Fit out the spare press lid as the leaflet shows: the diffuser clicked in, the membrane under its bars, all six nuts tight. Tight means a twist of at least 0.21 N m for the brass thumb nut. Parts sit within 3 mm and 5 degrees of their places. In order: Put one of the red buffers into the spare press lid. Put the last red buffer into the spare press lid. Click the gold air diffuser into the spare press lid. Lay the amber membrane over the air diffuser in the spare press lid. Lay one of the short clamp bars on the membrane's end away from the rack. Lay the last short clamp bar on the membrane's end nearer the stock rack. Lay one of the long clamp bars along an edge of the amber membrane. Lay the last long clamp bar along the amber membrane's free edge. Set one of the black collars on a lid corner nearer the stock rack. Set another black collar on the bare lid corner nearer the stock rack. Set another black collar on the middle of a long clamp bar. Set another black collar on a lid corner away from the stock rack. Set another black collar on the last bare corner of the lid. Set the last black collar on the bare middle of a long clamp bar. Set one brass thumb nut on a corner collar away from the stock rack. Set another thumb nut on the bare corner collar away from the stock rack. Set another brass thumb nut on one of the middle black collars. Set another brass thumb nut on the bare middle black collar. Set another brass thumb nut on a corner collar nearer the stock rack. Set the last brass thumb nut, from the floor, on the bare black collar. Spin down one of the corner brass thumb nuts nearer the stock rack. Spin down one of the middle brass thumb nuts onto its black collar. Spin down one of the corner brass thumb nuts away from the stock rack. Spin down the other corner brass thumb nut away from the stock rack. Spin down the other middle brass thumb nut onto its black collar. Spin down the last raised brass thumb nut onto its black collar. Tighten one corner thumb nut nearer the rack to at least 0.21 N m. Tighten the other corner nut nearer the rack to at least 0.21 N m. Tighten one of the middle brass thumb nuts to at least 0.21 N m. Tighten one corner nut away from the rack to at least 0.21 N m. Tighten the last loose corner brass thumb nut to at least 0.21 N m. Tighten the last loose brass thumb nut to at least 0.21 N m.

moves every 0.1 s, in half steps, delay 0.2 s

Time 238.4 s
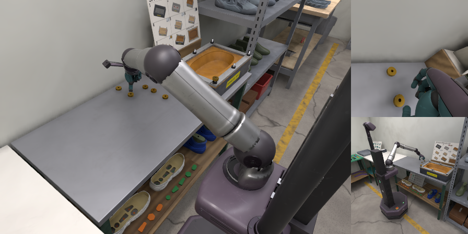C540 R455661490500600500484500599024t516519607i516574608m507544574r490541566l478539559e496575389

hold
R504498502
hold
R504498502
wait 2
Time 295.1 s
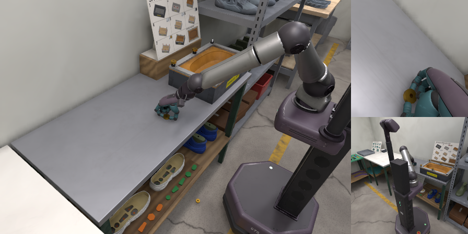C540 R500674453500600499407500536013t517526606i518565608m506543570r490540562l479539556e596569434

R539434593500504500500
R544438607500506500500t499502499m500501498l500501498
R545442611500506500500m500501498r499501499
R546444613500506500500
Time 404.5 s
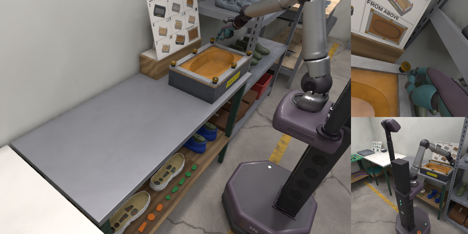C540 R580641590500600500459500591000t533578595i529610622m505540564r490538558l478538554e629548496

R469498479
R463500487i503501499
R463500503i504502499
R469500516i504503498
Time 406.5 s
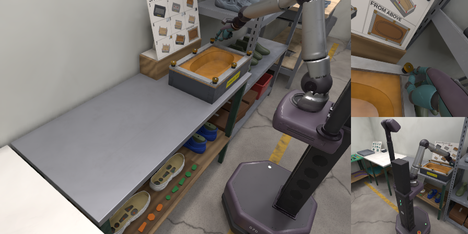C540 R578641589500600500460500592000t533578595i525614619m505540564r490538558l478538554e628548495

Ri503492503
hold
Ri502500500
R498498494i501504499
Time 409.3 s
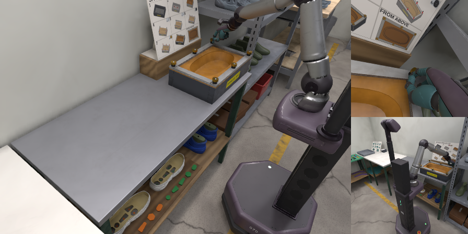C540 R572642586500600500460500592000t533578595i526601624m505540564r490538558l478538554e624549494

R519496534i501507498
R530498529i500507498
R541498520i496507498
R546498505i493506498
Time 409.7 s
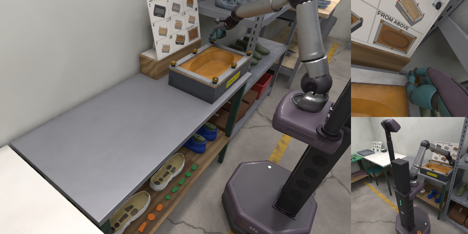C540 R569642591500600500458500591000t533578595i534604623m505540564r490538558l478538554e623551498

R545498491i491502500
R533500477i495499501
R517500467i497498501
R500498466i499496502
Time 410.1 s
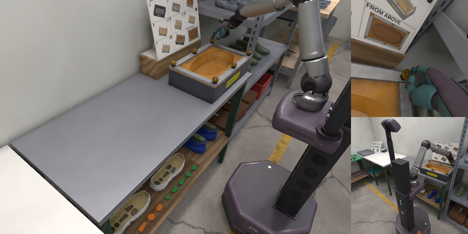C540 R576641593500600500459500591000t533578595i530619617m505540564r490538558l478538554e627550499

R487498466i500495502
R475498474i500494502
R466500482i502493503
R461502494i505493502
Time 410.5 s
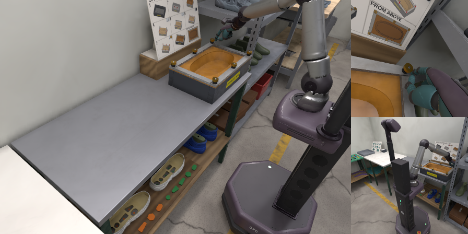C540 R578641588500600500460500592000t533578595i523615619m505540564r490538558l478538554e628548495

R460502505i509496502
R467502520i510501500
R483500533i507504499
R501500538i506508497
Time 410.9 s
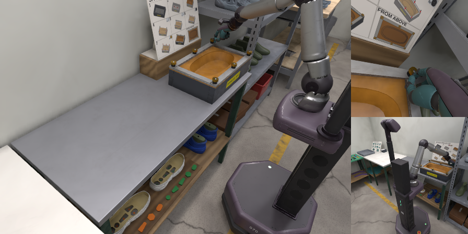C540 R572641586500600500461500592000t533578595i523600624m505540564r490538558l478538554e624549494

R516498537i504509497
R530496529i503509497
R541496520i500509497
R544496505i496505499
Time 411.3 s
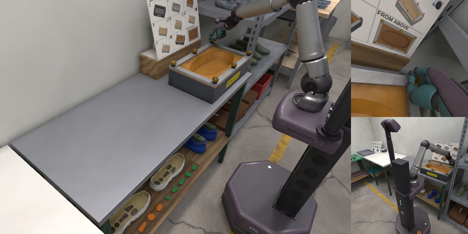C540 R569642591500600500459500591000t533578595i534602623m505540564r490538558l478538554e623551498

R543498489i494503500
R533498477i493498502
R520500468i494496503
R508500469i495493504
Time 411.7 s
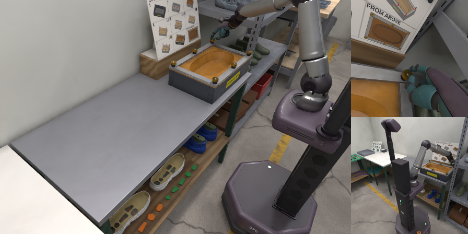C540 R575641593500600500459500591000t533578595i535620616m505540564r490538558l478538554e626550499

Ri497492504
Ri500490504
R499500496i500490504
Ri501491503
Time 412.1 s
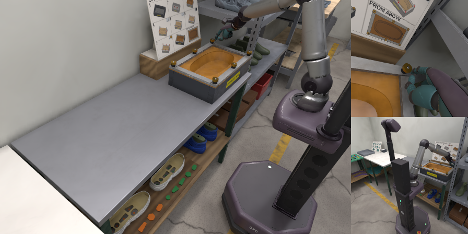C540 R578641589500600500460500592000t533578595i526616619m505540564r490538558l478538554e628548495

Ri501492503
Ri502500500
R496498493i502504499
R486498483
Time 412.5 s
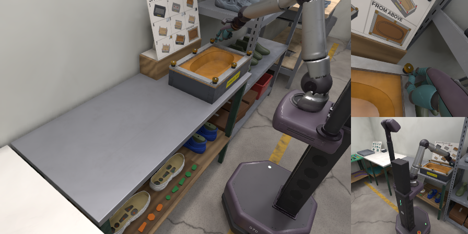C540 R578642588500600500460500591000t533578595i526606623m505540564r490538558l478538554e628548495

R475498480
R466498485i503502499
R466498497
R468498512i504504498
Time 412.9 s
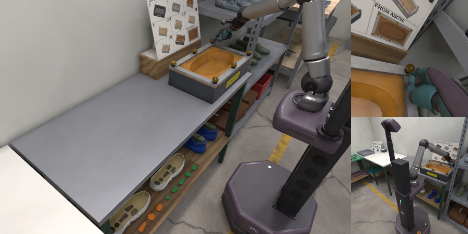C540 R576641587500600500460500592000t533578595i526607623m505540564r490538558l478538554e627548494

R477498525
R489498533i502507497
R504498536i500507498
R517498533i499506498
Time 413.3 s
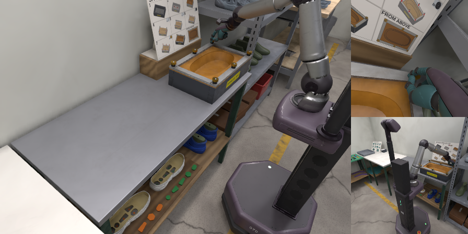C540 R570641587500600500459500591000t533578595i530605623m505540564r490538558l478538554e624550495

R531498527i499506498
R538498517i498503499
R541498502i497500500
R539498488i496499501
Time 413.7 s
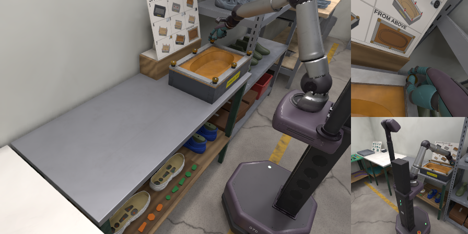C540 R571642592500600500459500591000t533578595i534614619m505540564r490538558l478538554e624551499

R530500474i495498501
R518500466i495494503
R508500469i497491504
R502500480i500492504
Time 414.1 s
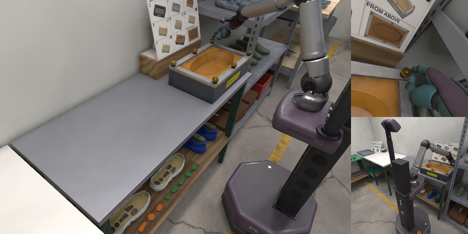C540 R577641592500600500460500591000t533578595i530621616m505540564r490538558l478538554e627549498

R499500490i500493503
Ri501492503
hold
Ri503498501
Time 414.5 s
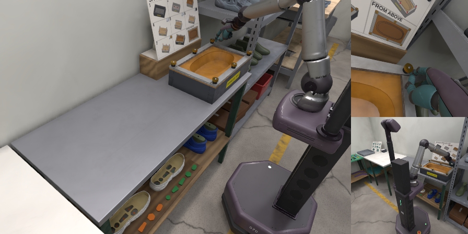C540 R578641588500600500460500592000t533578595i525612621m505540564r490538558l478538554e628548495

Ri503503499
R504498499
R510496494i501503499
R515490490i501503499
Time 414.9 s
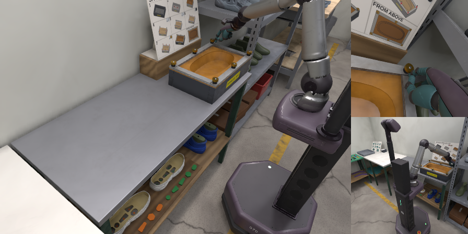C540 R578642588500600500460500591000t533578595i528607622m505540564r490538558l478538554e628548495

R515476490
R509464495
R504470499
hold
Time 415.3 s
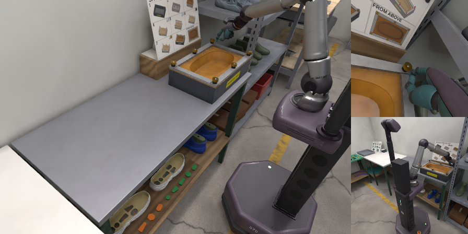C540 R580639587500600500459500591000t533578595i529610621m505540564r490538558l478538554e630547493

hold
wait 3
R500500497
hold
hold
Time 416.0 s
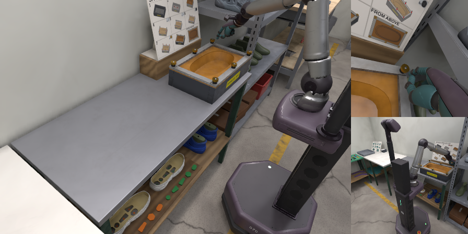C540 R580636587500600500460500591000t533578595i529610621m505540564r490538558l478538554e631546492

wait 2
Rt499492509i499499501m500499505
Rt496470525i497498502m500501526r500500502l501500501
Rt490433531i496496503m500530554l501500502
Rt487429519i496496502m500554551r500501504l501501503
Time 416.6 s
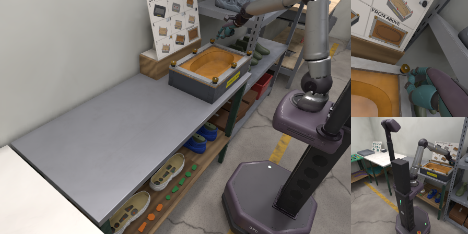C540 R580637587500600500460500591000t533576597i529610622m505540565r490538558l478538554e631546492

Rt486443502m501562529r500501504l501500502
Rt491470495
Rm501517500l500500501
Rr500501501
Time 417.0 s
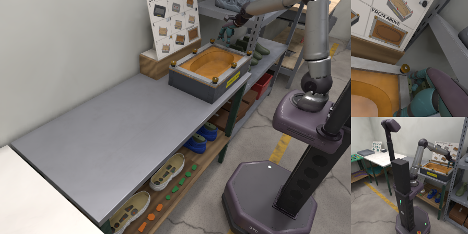C540 R580637587500600500460500591080t520502627i524605625m506589625r490538563l479538557e631546492

Rr500501501l500501501
Rt500499500r500501501l500501501
Rr500501501
Rr500501501l500500501
R502498499t500504502i500496501m500496500
R497494505500494500500t500512502i500488501m500489500
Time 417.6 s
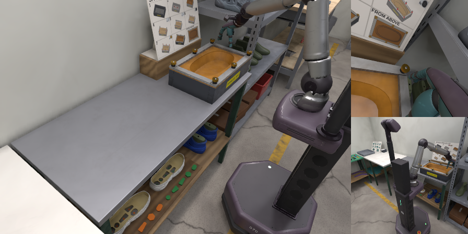C540 R580637587500600500460500591096t515488623i524604625m506606626r491540565l479539559e631546492

R491488511500490500500t500511501i500490500m500489500
R486486517500486500500t500512500i500494499m500489500
R484486519501484502500t500509500i500493499m500488500
R484486519500482500500t500511500i500490500m500488500
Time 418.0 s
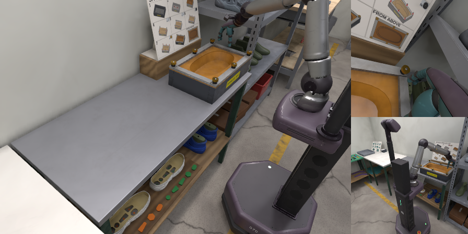C540 R579636587500600500457500590081t515498625i524592626m506596625r491540566l478539560e631546493

R483486517500482500500t500511500i500490500m500488500
R483486520500482500500t500510500i500489500m500488500
R483486520501484502500t500509500i500490500m500495500
R483488520501484502500t500502500i500495500m500496500
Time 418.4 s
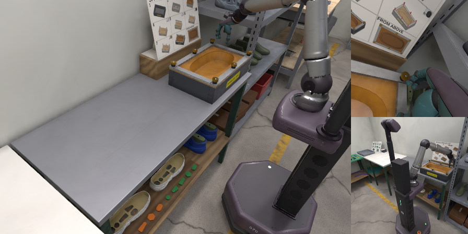C540 R576634591501600500448500585056t515511625i524582626m506581626r491540566l478539560e632548498

R482488518498482501500t500503500i500497500
R483490520498482501500t500501499i500498499m500498499
R483492520500482500500t500507499i500496499m500496499r499500498l501501498
R482494518501484502500t500502500i500501500m500499500r499500500l501500500
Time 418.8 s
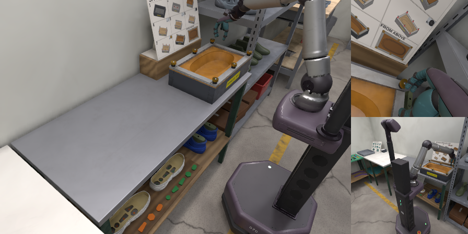C540 R572631594500600500439500579041t515518625i524573626m506574626r491540566l478539560e633550502

R482498518500484500500i500502500r500500501
R484502519500484500500l500500501
R483508517500482500500m500501500
R486512517501484502500
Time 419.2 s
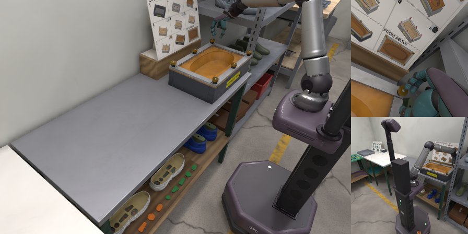C540 R569631598500600500431500573036t515521624i524573625m506572625r490540565l479539559e633552508

R486518514501484502500
R488520513500484500500
R489520512500484500500
R491514508500488500500
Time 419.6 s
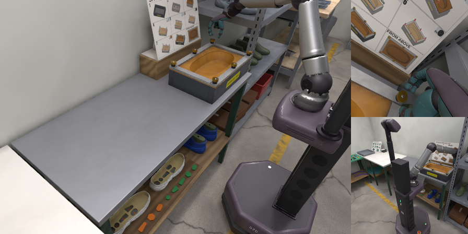C540 R566633601500600500424500565037t515521625i524573625m506573625r490540566l479539560e633556514

hold
R500502500
hold
hold
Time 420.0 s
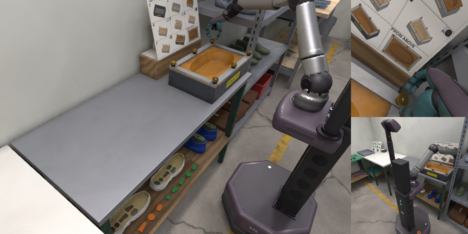C540 R564636603500600500419500559037t515521625i524573625m506573625r490540566l479539560e633559518

R500502497
R500506497
R499514496
R500520497
R500520497
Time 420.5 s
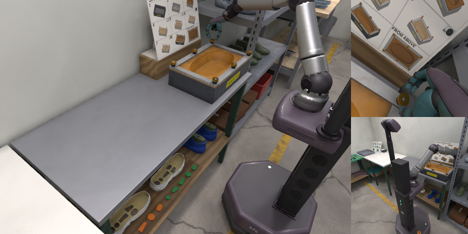C540 R564637603500600500419500559037t515521625i524573625m506573625r490540566l479539560e633560518

R502516499t500506500i500496500m500495500
R502508499500502500500
R502504499500504500500t500505500i500496500m500495500
R502500499500506500500t500502500i500496500m500495500
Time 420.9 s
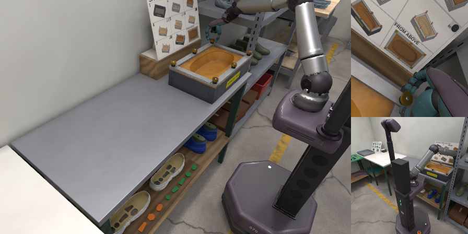C540 R564640603500600500419500559031t515524625i524571625m506570625r490540566l479539560e633560519

R502498499500508500500t500499500i500496500m500495500
R502498499500508500500i500496501m500495500
R502498499500508500500i500496501m500500499
R502498499500508500500i500495500
